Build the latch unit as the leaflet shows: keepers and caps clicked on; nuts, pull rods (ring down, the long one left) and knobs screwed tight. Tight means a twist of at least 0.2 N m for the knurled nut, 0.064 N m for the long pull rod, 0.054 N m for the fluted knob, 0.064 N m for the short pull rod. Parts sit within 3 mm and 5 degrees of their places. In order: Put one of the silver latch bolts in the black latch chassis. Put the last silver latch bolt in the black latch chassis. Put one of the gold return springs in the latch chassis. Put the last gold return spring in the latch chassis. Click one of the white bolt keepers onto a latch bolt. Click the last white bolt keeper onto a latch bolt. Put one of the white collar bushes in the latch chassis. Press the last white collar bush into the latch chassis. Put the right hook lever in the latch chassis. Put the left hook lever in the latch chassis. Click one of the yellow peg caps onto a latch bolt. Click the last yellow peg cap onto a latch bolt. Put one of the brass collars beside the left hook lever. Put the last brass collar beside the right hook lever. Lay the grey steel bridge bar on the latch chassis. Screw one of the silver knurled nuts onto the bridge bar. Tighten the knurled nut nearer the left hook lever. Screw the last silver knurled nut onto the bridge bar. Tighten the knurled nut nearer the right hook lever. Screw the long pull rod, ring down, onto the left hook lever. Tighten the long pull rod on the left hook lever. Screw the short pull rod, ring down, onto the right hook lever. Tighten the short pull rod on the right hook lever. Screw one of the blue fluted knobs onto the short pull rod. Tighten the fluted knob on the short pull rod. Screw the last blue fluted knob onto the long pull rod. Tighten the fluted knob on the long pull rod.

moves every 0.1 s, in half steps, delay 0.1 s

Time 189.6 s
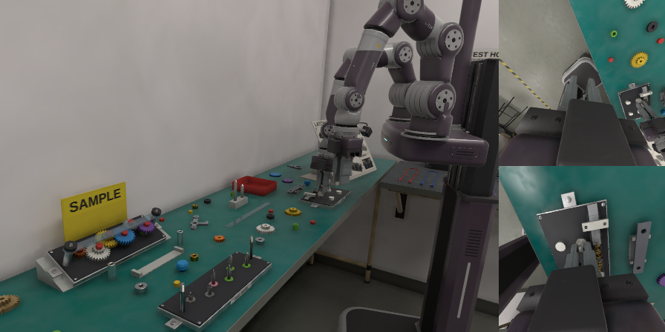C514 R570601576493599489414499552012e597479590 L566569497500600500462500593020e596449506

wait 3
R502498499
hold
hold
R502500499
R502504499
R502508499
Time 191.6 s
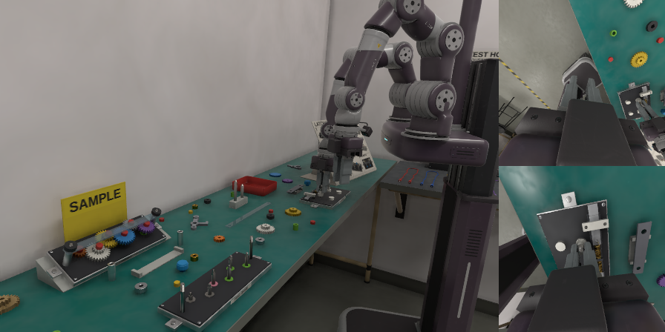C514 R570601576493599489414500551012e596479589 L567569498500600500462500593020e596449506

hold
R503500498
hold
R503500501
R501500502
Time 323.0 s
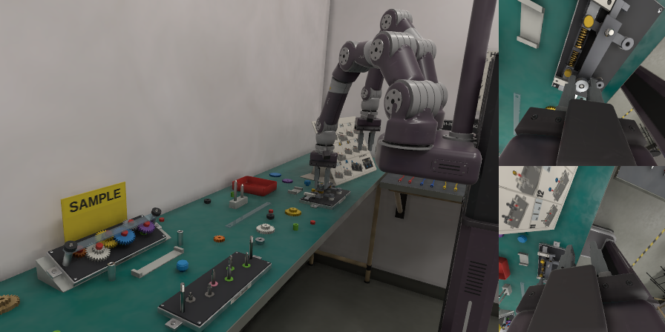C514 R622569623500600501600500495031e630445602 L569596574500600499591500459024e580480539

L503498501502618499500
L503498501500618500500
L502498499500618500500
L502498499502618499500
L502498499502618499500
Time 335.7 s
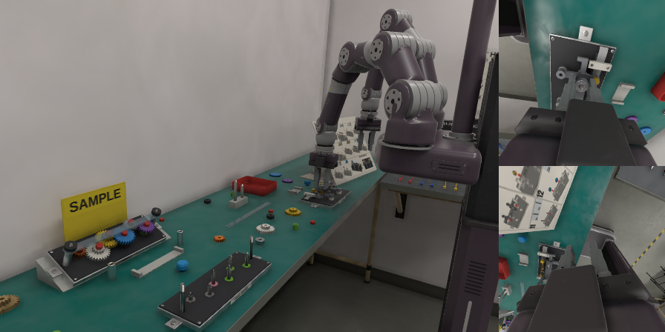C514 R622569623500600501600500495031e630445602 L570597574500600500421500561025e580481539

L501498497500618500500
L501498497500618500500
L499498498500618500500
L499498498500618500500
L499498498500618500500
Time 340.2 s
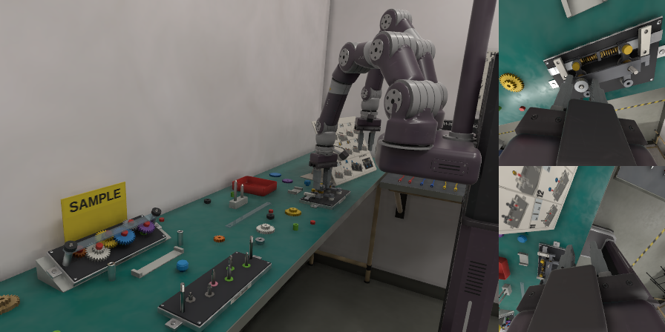C514 R622569623500600501600500495031e630445602 L570597574500600499582500557035e580481539

L502498499500438500500
L501498497500478500500
hold
hold
L501498497502500499465
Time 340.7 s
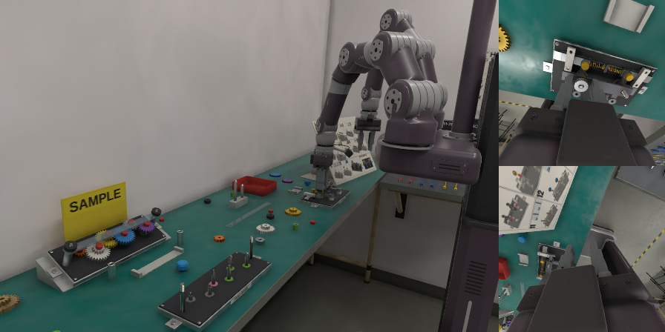C514 R622569623500600501600500495031e630445602 L570597574500600499546501589035e580481539

hold
hold
hold
L500498500500510500500
L500498500500550500500
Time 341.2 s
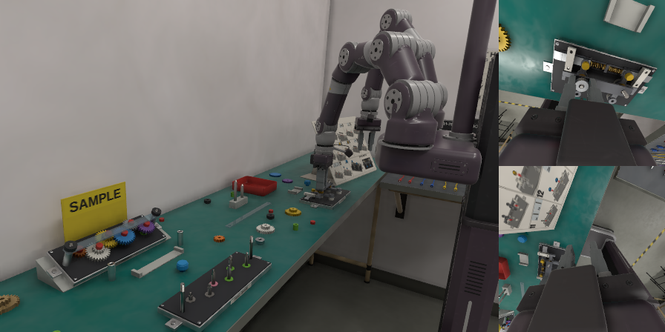C514 R622569623500600501600500495031e630445602 L570597574501600499546500589025e580481539

L500498500500594500500
L500498500501614502500
L500498500500620500500
L502498499500620500500
L502498499502620499500
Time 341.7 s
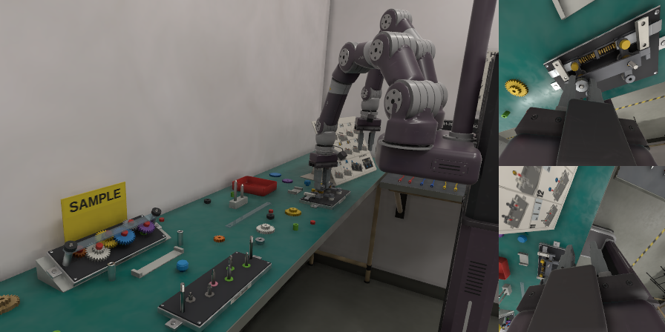C514 R622569623500600501600500495031e630445602 L570597574500600499596500528025e580481539

L502498499502620499500
L502498499502618499500
L502498499500618500500
L502498499500618500500
L502498499500618500500
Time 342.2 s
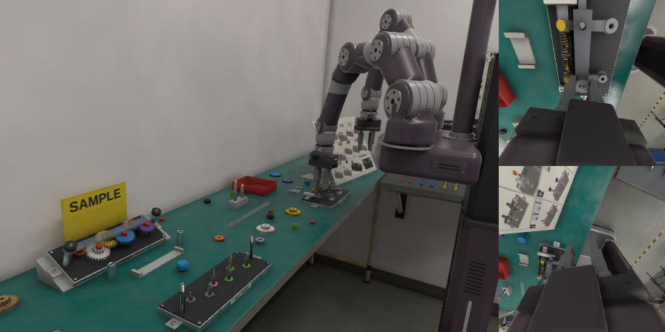C514 R622569623500600501600500495031e630445602 L569597574500600499567499426025e580481539

L502498499502612499500
L501498497502570499500
L499498498500526500500
hold
hold
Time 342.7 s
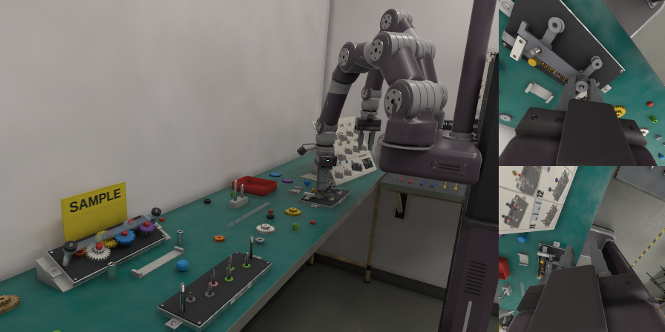C514 R622569623500600501600500495031e630445602 L570597574500600499498499400025e580481539

L499498498501508502500
L499498498501514502500
L502498499500510500500
L502498499
hold
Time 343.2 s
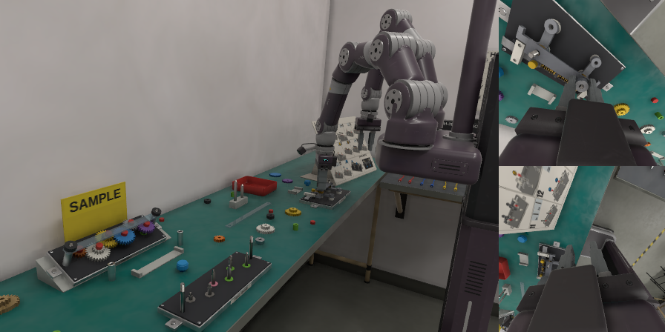C514 R622569623500600501600500495031e630445602 L569597574500600499492499400025e580481539

hold
L502498499500510500500
L502498499500516500500
hold
L499498498502504499500
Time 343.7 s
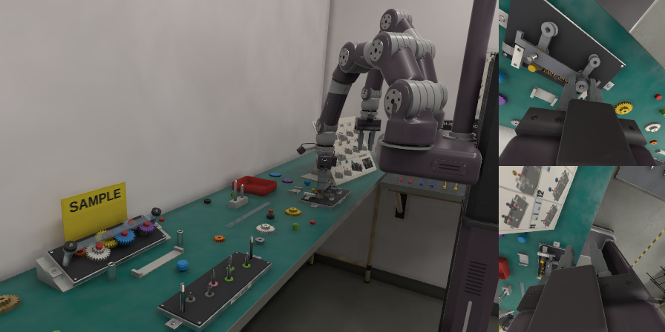C514 R622569623500600501600500495031e630445602 L570597574500600499486499401025e580481540

hold
hold
L499498498501508502500
L499498498501516502500
hold
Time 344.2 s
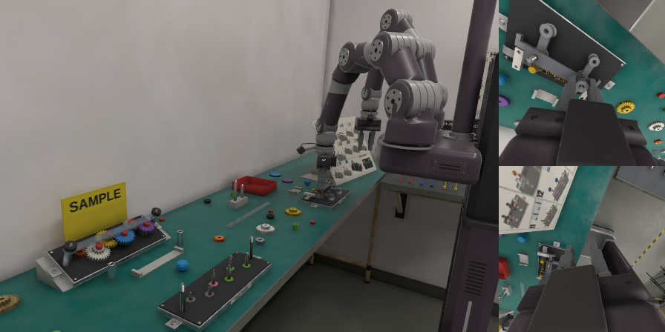C514 R622569623500600501600500495031e630445602 L570597574500600499481499402025e580481539

hold
L502498499500502500500
hold
L502498499500502500514
hold
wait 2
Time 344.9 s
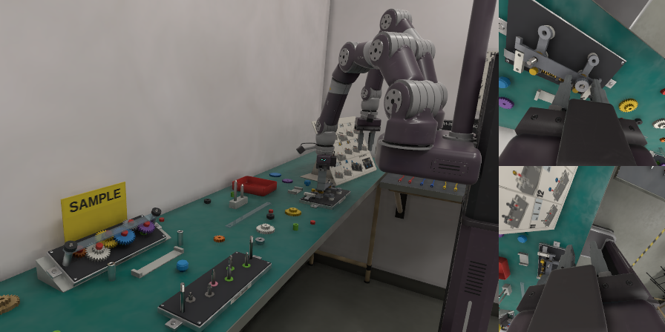C514 R622569623500600501600500495031e630445602 L570597574500600499478499403039e580481540

L500496496
L500478496
L496460491500494500500
L475460457500468500500
L448470419500440500500
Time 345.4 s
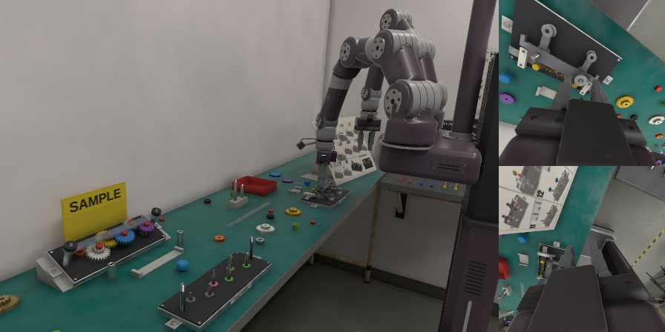C514 R622569623500600501600500495031e630445602 L569592573500600499482499402039e580477538

L433484396500426500500
L428498389500424500500
L429504386500424500500
L430506388497424499500
L430506388497424499500
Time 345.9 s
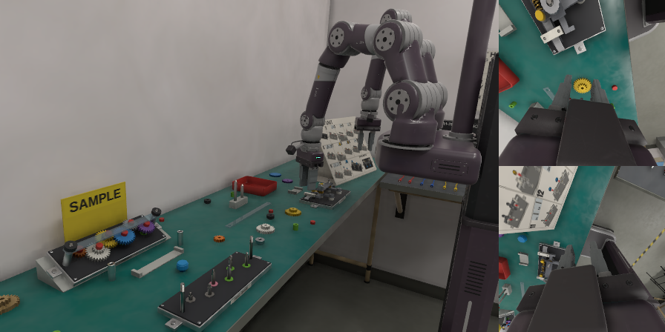C514 R622569623500600501600500495031e630445602 L550589545501600501548500412039e568469523

L429504386498422501500
L429504386497422502500
L429506386497424502500
L429506386498424501500
L430504388498422501500
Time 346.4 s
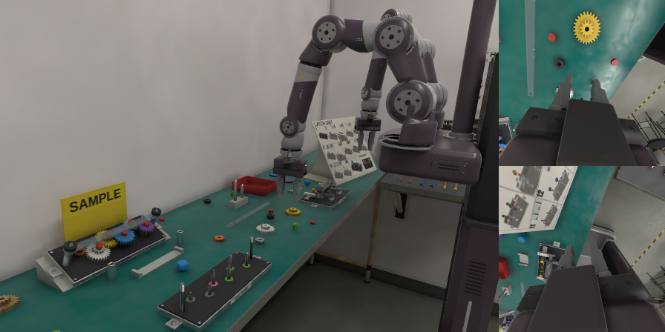C514 R622569623500600501600501495031e630445602 L533591519501600501591499459039e553468506

L430504388496422500500
L430506388496424500500
L434512395498430501500
L443520408498436501500
L464526440497456502500
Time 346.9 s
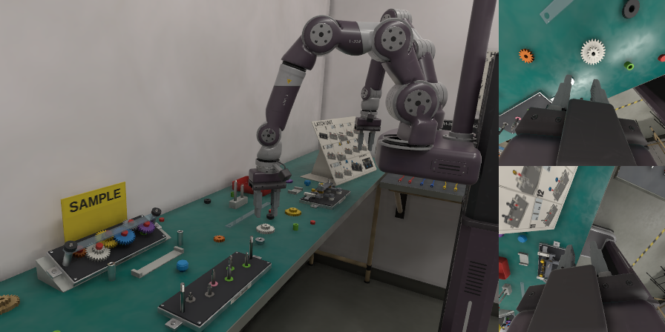C514 R622569623500600501600500495031e630445602 L514593491501600501596498527039e542472486

L485528474497478502500
L496518493498492501500
L501506497
hold
hold
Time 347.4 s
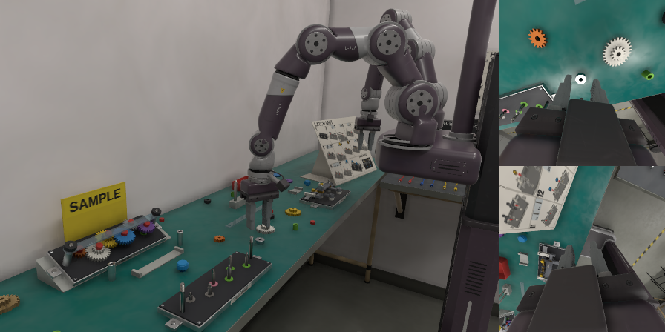C514 R622569623500600501600500495031e630445602 L509598483501600500588499547039e537478481

L507518488
L511536481
L509540485
L503534493
L502526499
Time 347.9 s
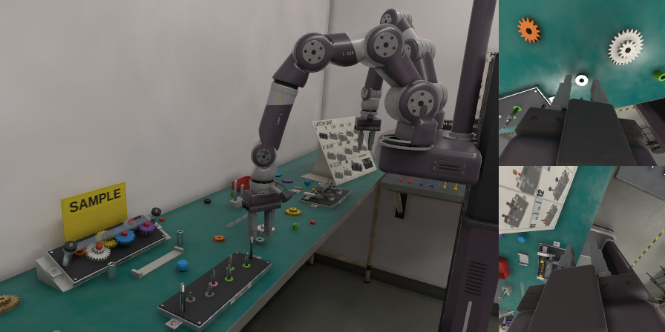C514 R622568623500600501600500495031e630445602 L510605480501600500588499547039e536483479

L502518499
L502508499
hold
hold
L502498499500500500494
hold
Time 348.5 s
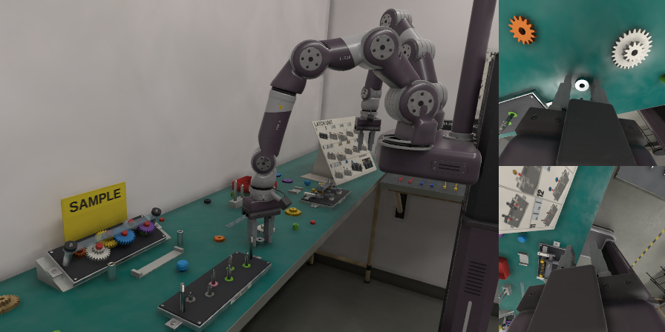C514 R622568623500600501600500495031e630445602 L510609480501600500588499547039e534487479

hold
L501498502500500500494
hold
L502498499500500500494
hold
